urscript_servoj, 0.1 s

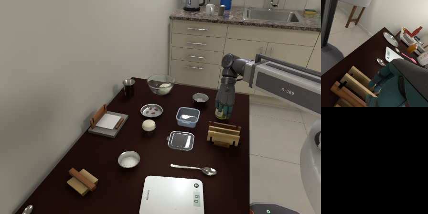R joints 35 85 21 27 -109 -129, 428 -186 129, 0 -3 -100, -13 99 -3, 14, tips 15 33 122, 23 62 122, 6 61 123, -8 31 78, -18 32 70. Torso joints 625. Base. Camera 366 697 768, 33 -74 -58, -92 -40 0
servoj([0.6155, 1.4837, 0.021, 0.4647, -1.9004, -2.2582])
rq_move(218)
set_thumb([0.015, 0.033, 0.122])
set_index([0.023, 0.062, 0.122])
set_middle([0.006, 0.061, 0.123])
set_ring([-0.008, 0.031, 0.078])
set_little([-0.018, 0.032, 0.070])
set_torso([0.625])
set_base([0.000, 0.000, 0.0000])

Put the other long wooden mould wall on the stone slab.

servoj([0.6140, 1.4677, 0.022, 0.4631, -1.8855, -2.2643])
rq_move(217)
set_thumb([0.015, 0.034, 0.122])
set_index([0.023, 0.062, 0.123])
set_middle([0.006, 0.061, 0.122])
set_ring([-0.008, 0.031, 0.077])
set_little([-0.018, 0.032, 0.071])
set_base([0.000, 0.000, 0.0001])
